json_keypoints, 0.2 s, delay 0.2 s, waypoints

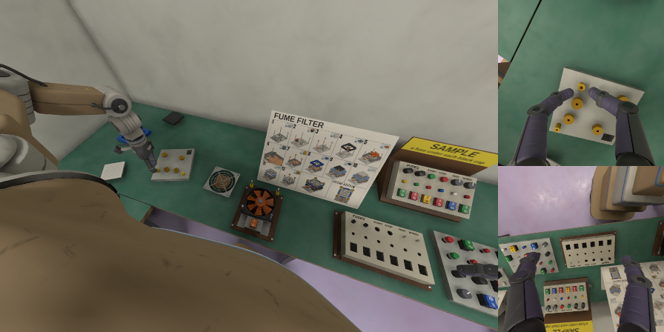R 271 -363 313, 0 0 -100, 0 100 0, 126, tips 0 -74 146, 0 74 147. L 248 586 61, -6 4 -100, 65 76 0, 22, tips 0 20 146, 0 -19 146. Base. Head 28 55. Camera 79 35 647, 50 27 -82, 47 -88 0
{"right": {"points": [270.7, -363.2, 432.6, 270.8, -436.0, 312.4, 270.8, -289.9, 312.7], "thumb": [0.0, -74.4, 146.1], "index": [0.0, 73.7, 146.7]}, "left": {"points": [255.0, 581.1, 181.0, 261.6, 602.1, 61.2, 234.6, 570.3, 61.4], "thumb": [0.0, 19.5, 145.9], "index": [0.0, -18.9, 146.3]}, "base": [0.0, 0.0, 0.000], "head": [0.490, 0.959]}

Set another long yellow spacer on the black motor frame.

{"right": {"points": [270.7, -363.2, 432.4, 270.7, -436.5, 312.6, 270.6, -290.4, 312.3], "index": [0.0, 73.6, 146.8]}, "left": {"points": [255.0, 581.1, 163.0, 260.9, 601.3, 43.2, 235.3, 571.1, 43.4], "thumb": [0.0, 17.0, 145.9], "index": [0.0, -16.9, 146.3]}, "head": [0.481, 0.951]}
